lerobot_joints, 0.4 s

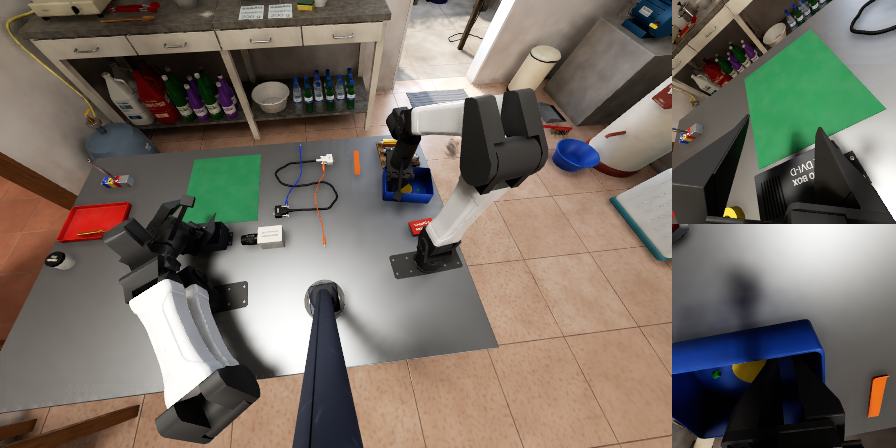R joints 4 4 124 48 90 18, 301 -272 868, 7 0 -100, 24 97 1, 16. L joints -29 -79 170 34 62 116, 279 291 960, 86 -5 -50, -40 -67 -62, 75. Camera -97 -11 1476, 46 -8 -89, -18 -98 0
{"right_j1.pos": 3.8, "right_j2.pos": 3.9, "right_j3.pos": 124.2, "right_j4.pos": 48.0, "right_j5.pos": 90.4, "right_j6.pos": 17.6, "right_grip.pos": 22, "left_j1.pos": -28.9, "left_j2.pos": -79.3, "left_j3.pos": 169.9, "left_j4.pos": 33.9, "left_j5.pos": 62.4, "left_j6.pos": 116.2, "left_grip.pos": 100}

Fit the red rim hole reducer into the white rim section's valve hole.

{"right_j1.pos": 3.8, "right_j2.pos": 3.5, "right_j3.pos": 123.4, "right_j4.pos": 49.6, "right_j5.pos": 90.4, "right_j6.pos": 17.6, "right_grip.pos": 0, "left_j1.pos": -28.9, "left_j2.pos": -79.3, "left_j3.pos": 169.9, "left_j4.pos": 33.9, "left_j5.pos": 62.4, "left_j6.pos": 116.2, "left_grip.pos": 100}
